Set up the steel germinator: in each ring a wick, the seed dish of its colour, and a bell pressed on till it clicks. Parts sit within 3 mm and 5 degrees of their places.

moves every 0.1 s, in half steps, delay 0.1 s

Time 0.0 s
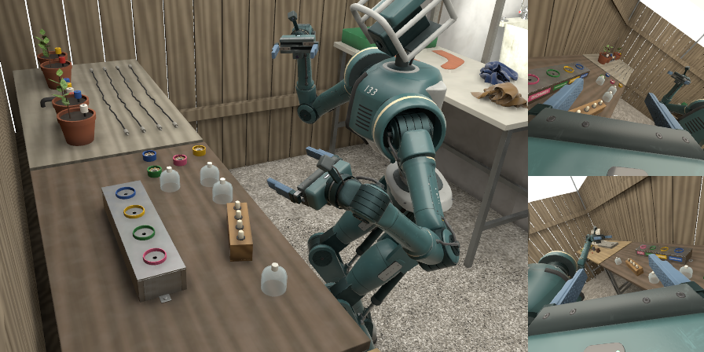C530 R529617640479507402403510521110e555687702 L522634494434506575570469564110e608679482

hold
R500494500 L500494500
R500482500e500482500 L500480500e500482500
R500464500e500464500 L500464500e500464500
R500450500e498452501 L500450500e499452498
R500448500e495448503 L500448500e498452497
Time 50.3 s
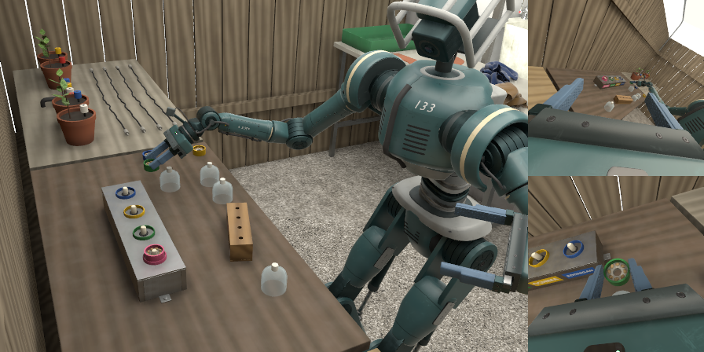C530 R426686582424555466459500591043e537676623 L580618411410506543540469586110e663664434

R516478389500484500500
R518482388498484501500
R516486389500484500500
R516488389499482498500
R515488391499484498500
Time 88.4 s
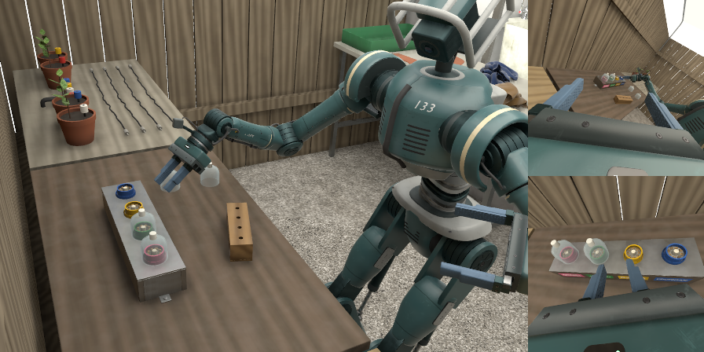C530 R445673533437560451438499578036e528674607 L580618411410506543540469586110e663664434

R536516609500518500500
R536518609499516498500
R534516610499518498500
R534516610500518500500
R534518610500518500500
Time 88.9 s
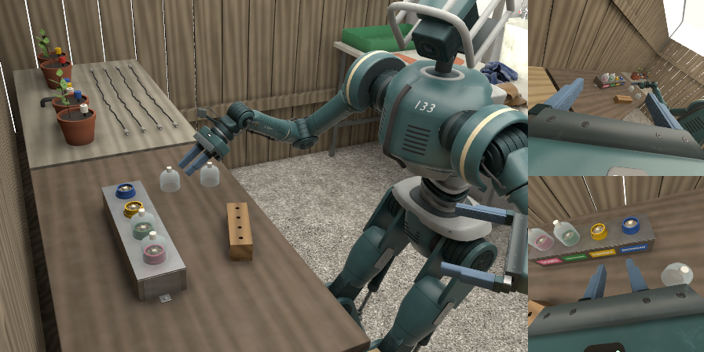C530 R455677561430560461451500587036e543677629 L580618411410506543540469586110e663664434

R534522610500518500500e579498563
R535522607500518500500e581498552
R532524597500516500500e577498541
R525524583500514500500e568498529
R518524562500510500500e551500516
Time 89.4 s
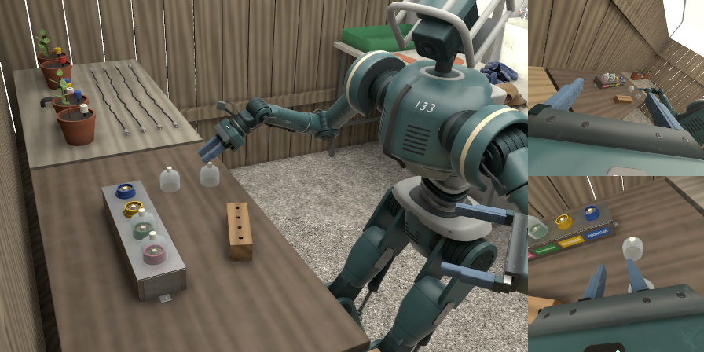C530 R464682589425560473466500594036e563676644 L580618411410506543540469586110e663664434

R512522540500506500500
R505516520
R501506506502502499500
hold
hold
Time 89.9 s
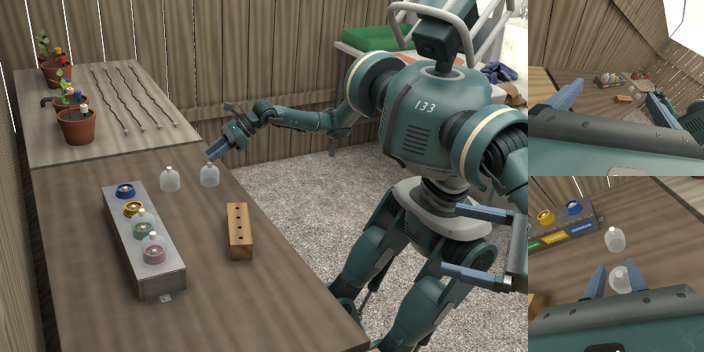C530 R467687599423560477470500596036e572677647 L580618411410506543540469586110e663664434

R499514503
R500528504500500500490
R499532503
R500524500
R500514500
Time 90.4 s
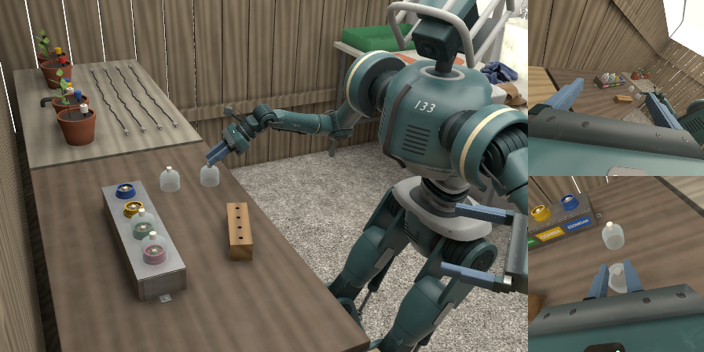C530 R467691599424560477471499596026e573678646 L580618411410506543540469586110e663664434

hold
hold
R500500500500500500481
hold
hold
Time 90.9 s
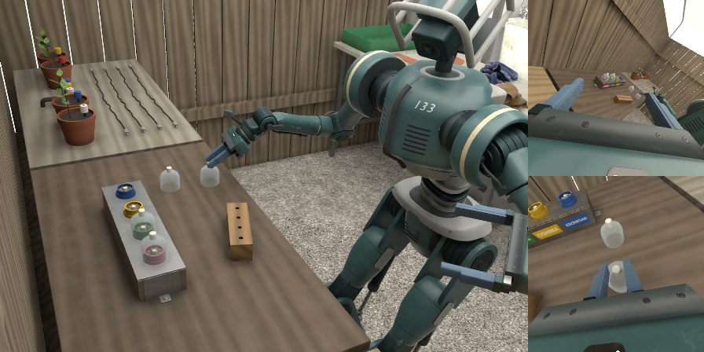C530 R467693599423560477471499596023e574678645 L580618411410506543540469586110e663664434

hold
hold
hold
R493482488499498498500
R485466474499496498500
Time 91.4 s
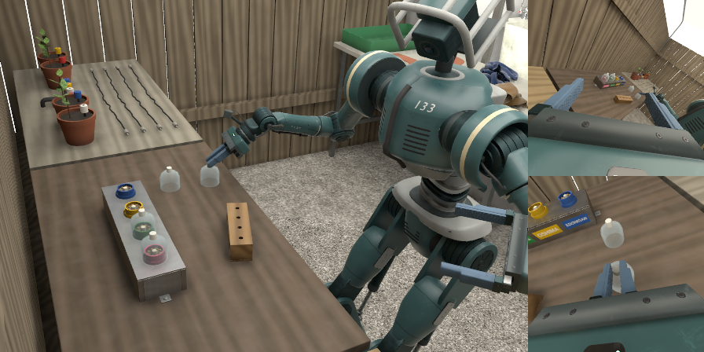C530 R467693599424560477471499596014e574678645 L580618411410506543540469586110e663664434

R471456450500494500500
R459458429500490500500
R450458415500488500500
R447458410500486500500
R448460408498486501500
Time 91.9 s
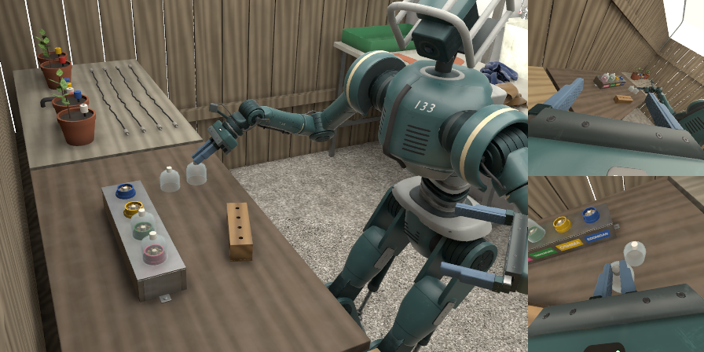C530 R457681582426561471463500593014e557677641 L580618411410506543540469586110e663664434

R447462406498486501500
R447462406498488501500
R444462405500488500500
R444464405500486500500
R444468405498486501500
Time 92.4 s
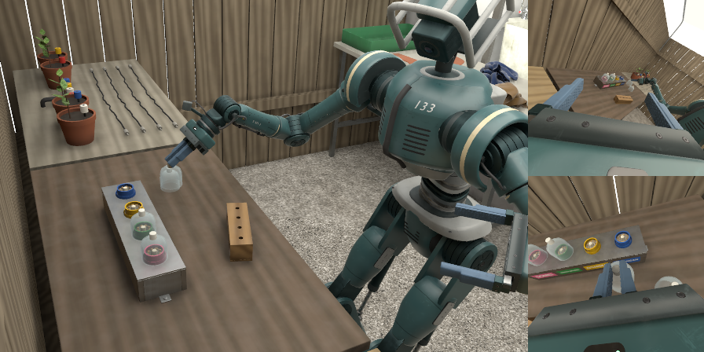C530 R442671558430561462452500588014e535673623 L580618411410506543539469586110e663664434

R444472405498486501500
R446476404498486501500
R450484411498488501500
R458496425500490500500e473472426
R470512448500492500500
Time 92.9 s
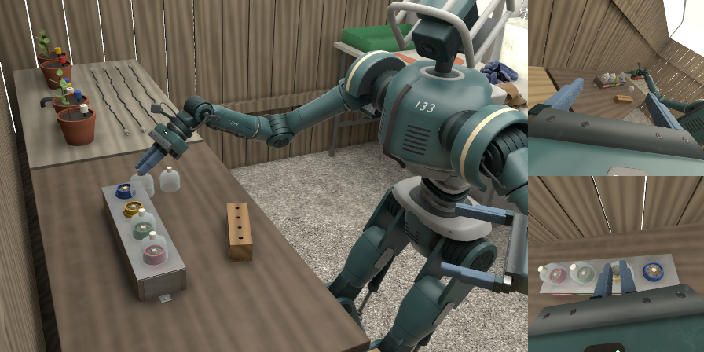C530 R428665534435560454442500582014e520664602 L580618411410506543539469586110e663664434

R482522469
R492520486
hold
hold
hold
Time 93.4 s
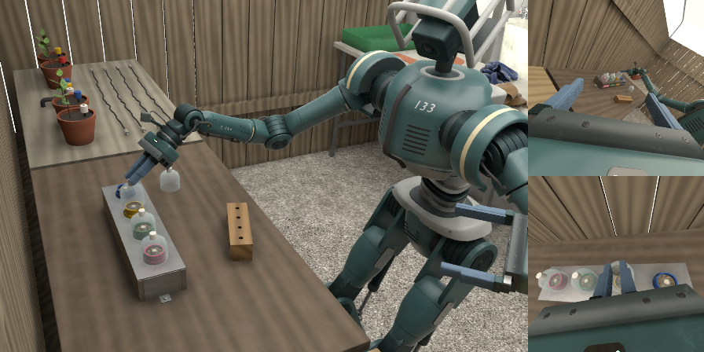C530 R425668528436560452440500580014e518662594 L580618411410506543540469586110e663664434

R498516501501500502500
R498530501
R500536500501500502500
R501530502
R500522500
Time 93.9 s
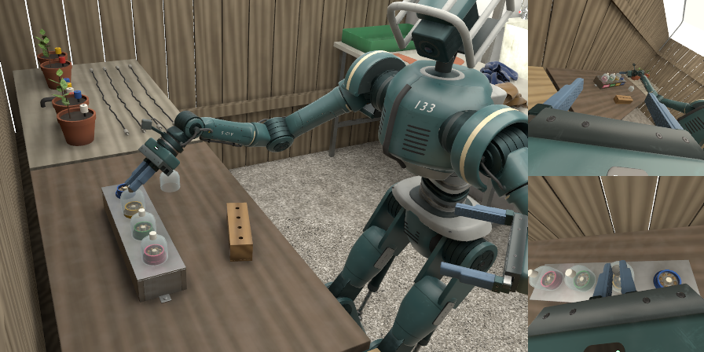C530 R425674528436560452440499580014e519664595 L580618411410506543540469586110e663664434

R500520500
R500526500
R500542500
R498556501
R499568503
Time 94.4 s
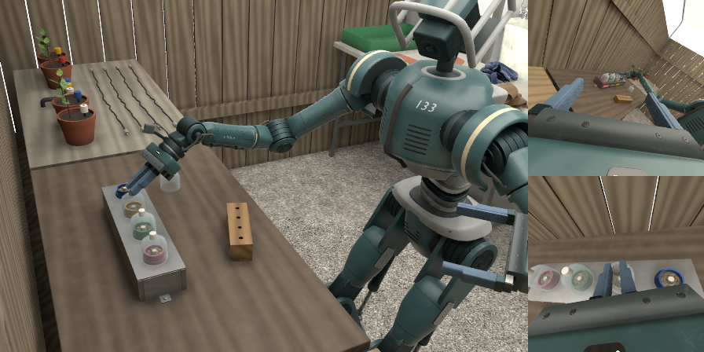C530 R425676528434556451440499580014e520666595 L581618411410506543540469586110e663664434

R499570503
R498566501
R497546499
R497522499
R497508499
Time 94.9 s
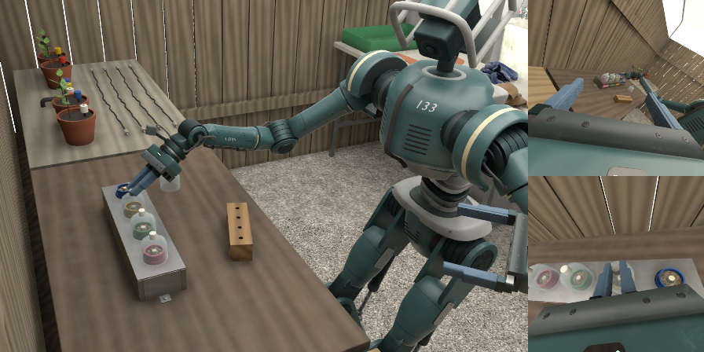C530 R425677528434556451440499580014e521667596 L581618411410506543540469586110e663664434

R497498499
R497494499
hold
hold
R499496498500500500507
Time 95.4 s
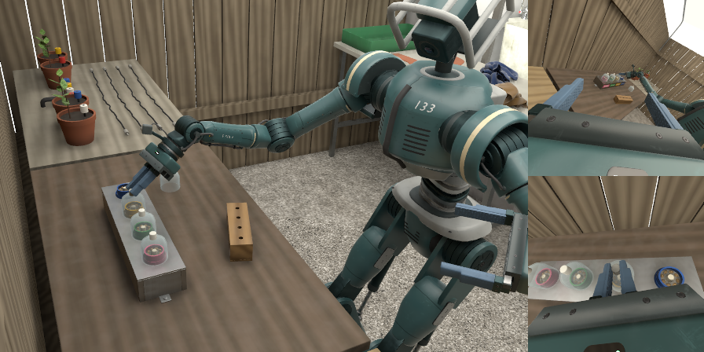C530 R425677528436561452440499580014e520665595 L580618411410506543540469586110e663664434

R499496498500500500511
hold
hold
hold
R499498503
R502484511
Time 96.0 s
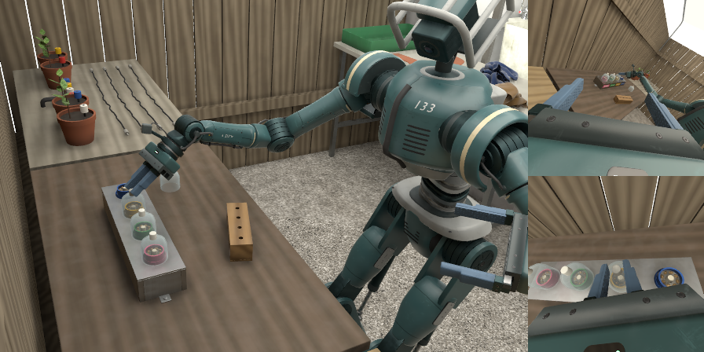C530 R425676528436561452440499580025e519664595 L580618411410506543540469586110e663664434

R505470525499504503500
R513478557499508503500
R518500587498510501511e528528563
R521514606498512501500
R524518611498514501500
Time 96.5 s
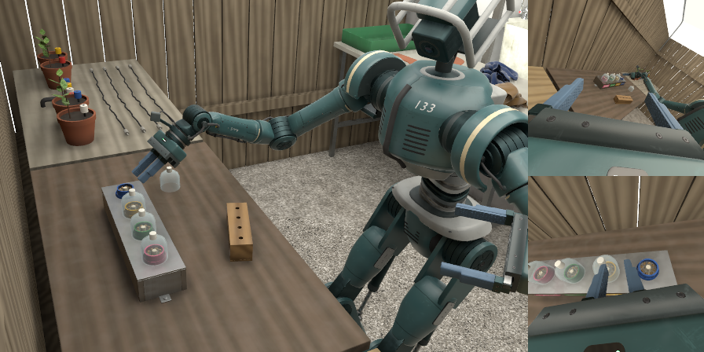C530 R428673542433559456445499583034e522667604 L580618411410506543540469586110e663664434

R524520611498514501500
R522522612498514504500
R522526612498514504500
R523528610498512501500
R520528597498512501500
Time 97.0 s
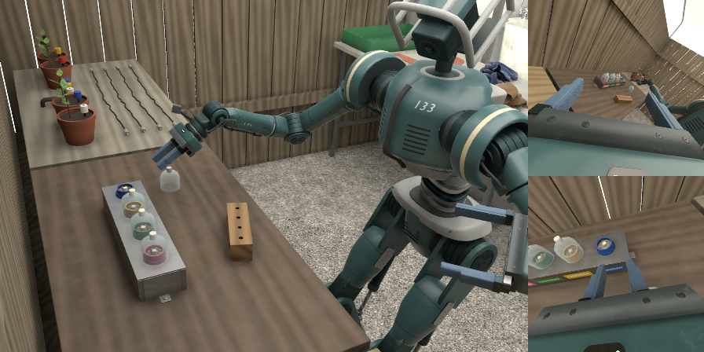C530 R434679572426557464456500590036e535672626 L580618411410506543540469586110e663664434

R515530581498510501500
R510530557500508500500
R506526538
R503518517500502500500
hold
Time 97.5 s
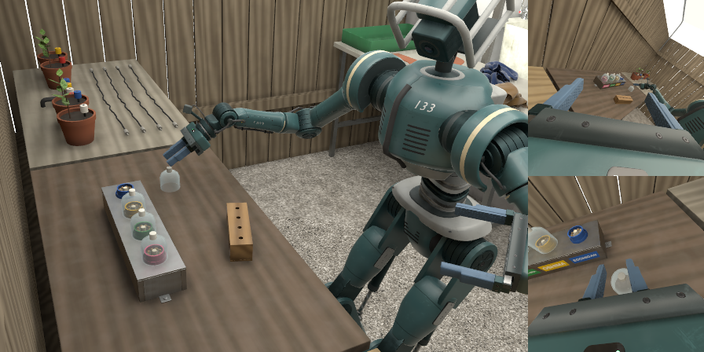C530 R438686588423556468462500592036e545673637 L580618411410506543540469586110e663664434

hold
hold
hold
R501514502
R500528504500500500490
R500532504
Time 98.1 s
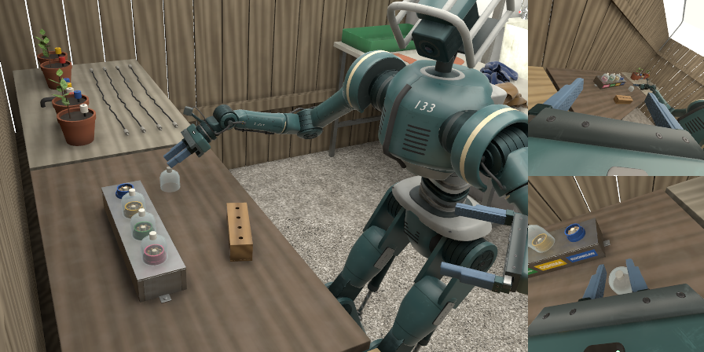C530 R438688589423556469462500593035e546673637 L580618411410506543540469586110e663664434

R501526502
R500514500
hold
R500500500
R500500500500500500481
hold
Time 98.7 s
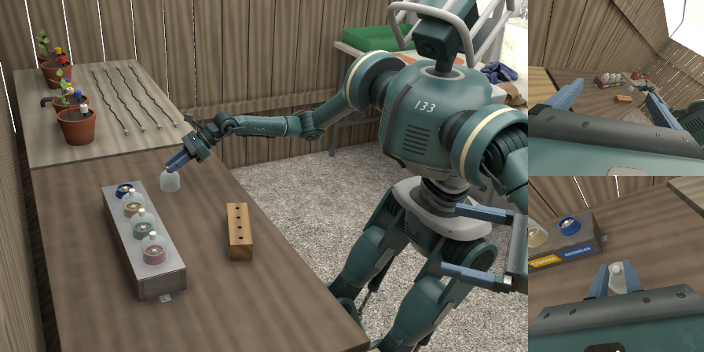C530 R438693589423556469462500593026e548674637 L580618411410506543540469586110e663664434

hold
hold
hold
hold
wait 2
R500478500
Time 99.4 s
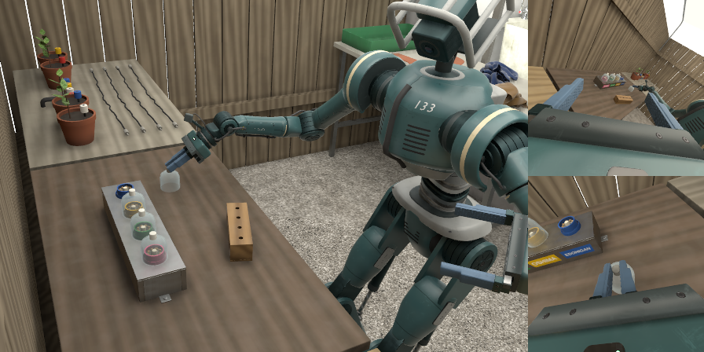C530 R438693589423556469462500593014e548674637 L580618411410506543540469586110e663664434

R498456497
R490434483
R484428468500498500500
R471428450500496500500e447486461
R462438434500496500500
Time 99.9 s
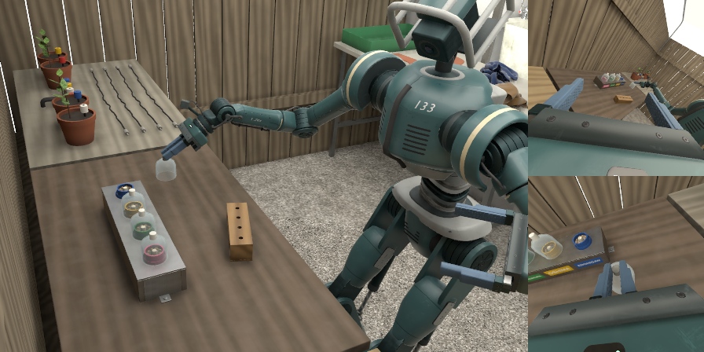C530 R435679585423556468461500592014e542671636 L580618411410506543540469586110e663664434

R455452424500496500500
R451464420501496502500
R449472416499494503500
R450478415498494501500
R454486422500496500500
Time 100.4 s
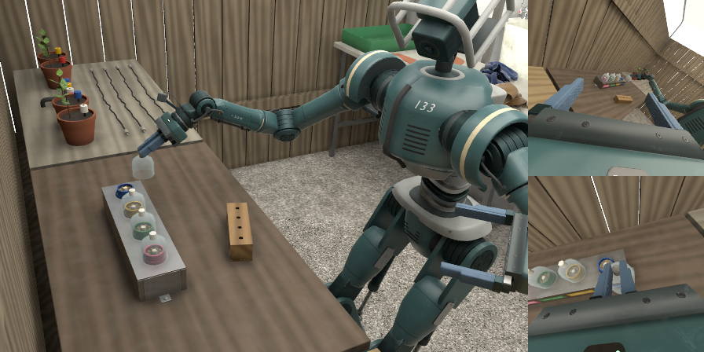C530 R424669566425556465458500591014e526667619 L580618411410506543540469586110e663664434

R461494433500496500500
R472504452
R481512472
R490512487
hold
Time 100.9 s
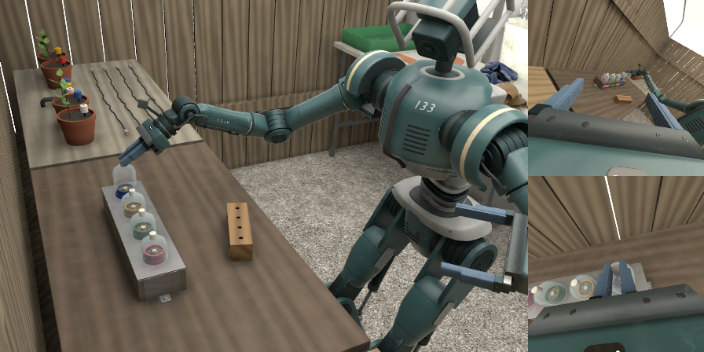C530 R414668550426556463455500589014e519662604 L580618411410506543540469586110e663664434

hold
R502500499
R500502500
R500514500503500501500
R498528501
R498532501
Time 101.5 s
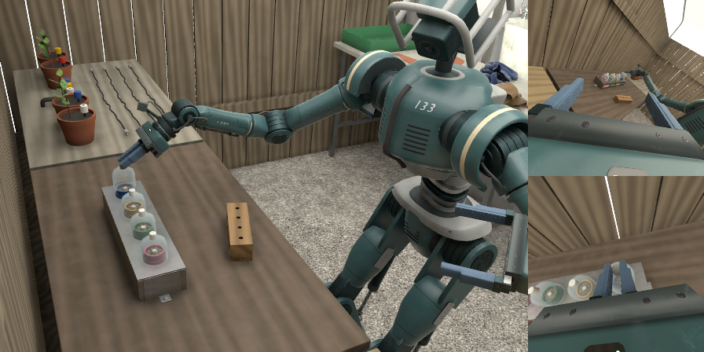C530 R414669550426556463455499589014e519662604 L580618411410506543540469586110e663664434

R500528500
R500522500
R500520500
R500526500
R500540500
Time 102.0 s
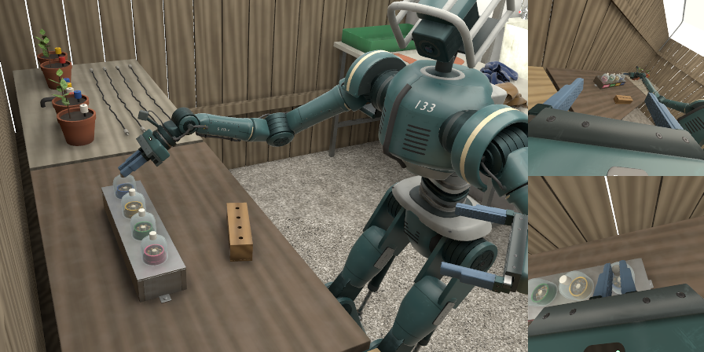C530 R414676551425555463455499589014e520664604 L580618411410506543540469586110e663664434

R500552500
R501564502
R501568502
R501566502
R500546500
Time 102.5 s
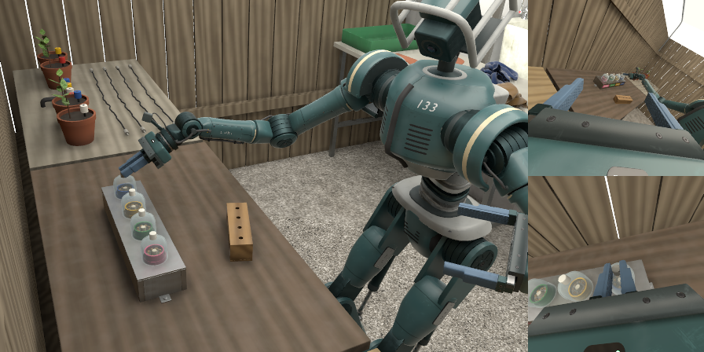C530 R414676551422550462455499589014e522666605 L581618411410506543540469586110e663664434

R500524500508500486500
R500508500
R500496500e494492490
R500494500
hold
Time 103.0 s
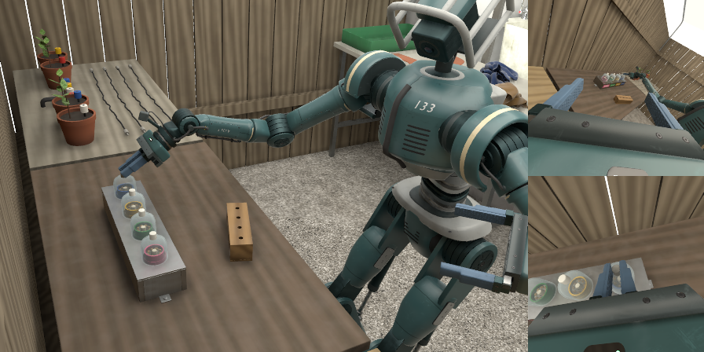C530 R414676551426556463455498589014e520665604 L580618411410506543540468586110e663664434

hold
R500494500500500500507
R500496500500500500511
hold
R501504502500500500500
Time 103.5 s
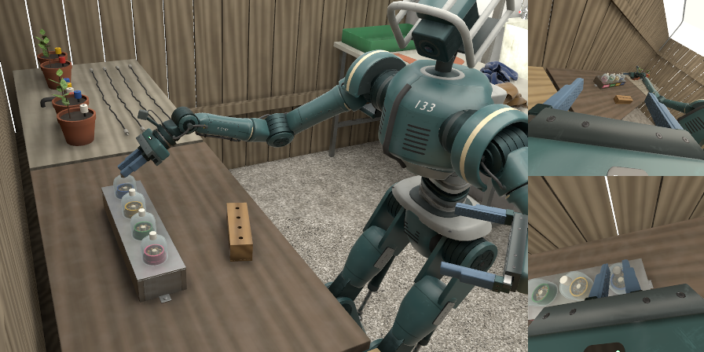C530 R414675550426556463455499589025e520664603 L580618411410506543540469586110e663663434

R500504500
R500498500500500500512
R502478499
R505454501500500500536
R517432506
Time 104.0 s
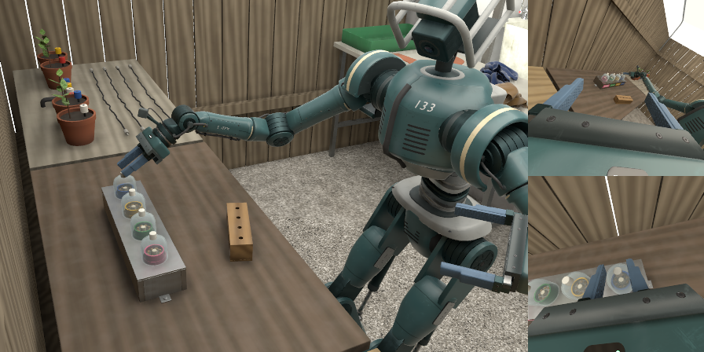C530 R414672550426556463455499589041e520664603 L580618411410506543540469586110e663663434

R535422512
R558426519501498497500
R578438526501498495500
R592452530501500495500
R594462530501500495500e524514549
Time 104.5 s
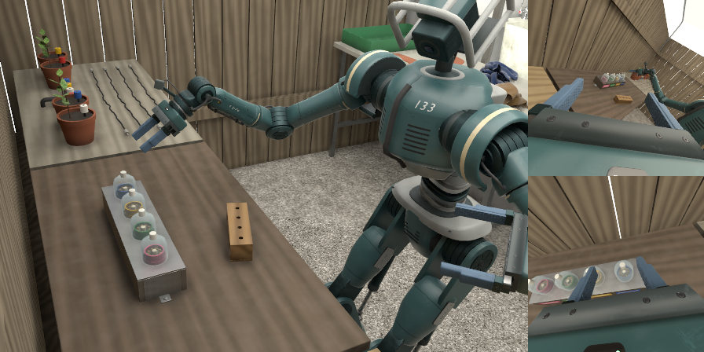C530 R428654555427557463455499589070e520662611 L580618411410506543540469586110e663663434

R589472529e524512541
R575478525500498496500
R558484519
R542488512501500497500
R520494507
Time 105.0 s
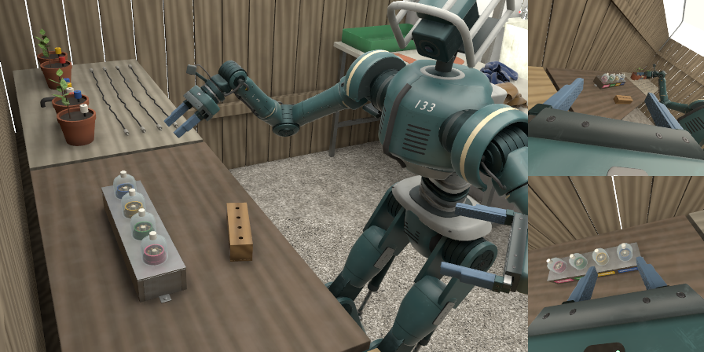C530 R448647562428559463455500589070e526664622 L580618411410506543540469586110e663663434

R506498503
hold
hold
hold
hold
